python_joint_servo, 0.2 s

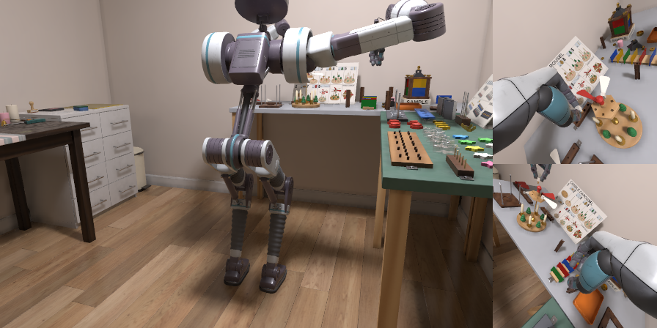R joints 83 107 -31 115 114 -64 -10, 553 -519 1058, 0 0 -100, 91 42 0, 24, tips 21 36 153, 34 80 154, 9 80 154. L joints 119 26 -58 106 63 -90 39, 747 -62 1057, 5 -2 -100, -85 53 -6, 0, tips 21 -43 153, 25 -70 155, 9 -56 78. Torso joints 279. Base. Camera -1492 -496 1032, 91 32 -26, 33 -94 -2
right.servo_j([1.455, 1.859, -0.542, 2.011, 1.985, -1.119, -0.167])
right.gripper.move(0.024)
right.move_thumb(0.021, 0.036, 0.153)
right.move_index(0.034, 0.080, 0.154)
right.move_middle(0.009, 0.080, 0.154)
left.servo_j([2.079, 0.448, -1.004, 1.853, 1.106, -1.577, 0.686])
left.gripper.move(0.000)
left.move_thumb(0.021, -0.043, 0.153)
left.move_index(0.025, -0.070, 0.155)
left.move_middle(0.009, -0.056, 0.078)
torso.move(0.279)
base.move(0.000, 0.000, 0.000)

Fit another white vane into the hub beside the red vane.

right.gripper.move(0.025)
right.move_index(0.034, 0.081, 0.154)
right.move_middle(0.009, 0.081, 0.154)
left.servo_j([2.102, 0.411, -1.025, 1.863, 1.062, -1.622, 0.793])
left.move_thumb(0.024, -0.053, 0.150)
left.move_index(0.026, -0.060, 0.152)
